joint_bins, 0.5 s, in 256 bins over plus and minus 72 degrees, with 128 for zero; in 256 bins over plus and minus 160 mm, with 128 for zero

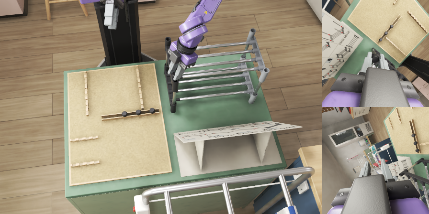R joints 154 15 68 132 -61 -108 -99, 414 -64 413, 86 -30 -42, -34 29 -90, 32. L joints 116 35 66 82 -36 -82 -3, 598 129 300, 13 -29 -95, -91 -41 0, 22. Torso joints 795. Base. Camera 1274 -91 1357, -46 12 -88, 23 97 1

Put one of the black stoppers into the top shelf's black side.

128 128 128 128 128 128 128 87 128 128 128 128 128 129 128 0 128 128 128 128
